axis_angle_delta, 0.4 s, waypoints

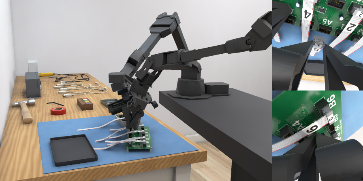R 424 -55 24, -5 65 -76, -88 33 34, 0. L 457 -6 56, 39 -10 -92, 20 98 -2, 16. Camera 622 851 331, -21 -96 -19, -98 22 0

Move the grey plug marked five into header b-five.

right position: 0.0 0.0 0.0; rotation: -0.40 -0.77 0.50 0.2
left position: -0.2 0.3 1.1; rotation: 0.74 0.50 0.44 0.6; gripper: 0.6
